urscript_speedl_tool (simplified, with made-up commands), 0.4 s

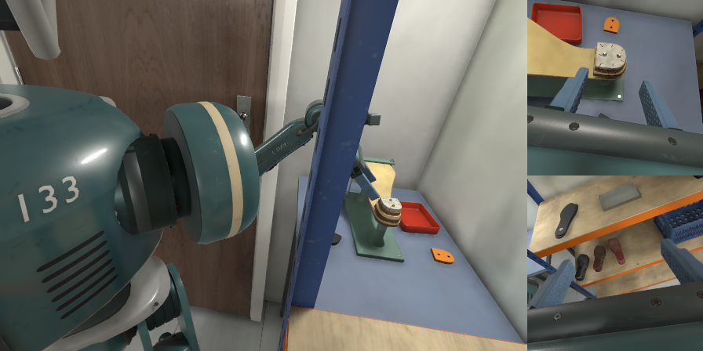R -352 103 -146, 88 43 -20, -25 5 -97, 110. L 276 314 521, 68 71 -17, -25 1 -97, 66. Base. Camera 496, 4 50 86, 100 -7 0

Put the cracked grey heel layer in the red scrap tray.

right: speedl(in_tool([0.000, 0.000, 0.000, 0.00, 0.00, 0.00]), a=5)
right: rq_move(0)
left: speedl(in_tool([0.088, -0.012, 0.042, 0.18, -0.01, -0.18]), a=5)
left: rq_move(102)
set_base([0.000, 0.000, 0.000])
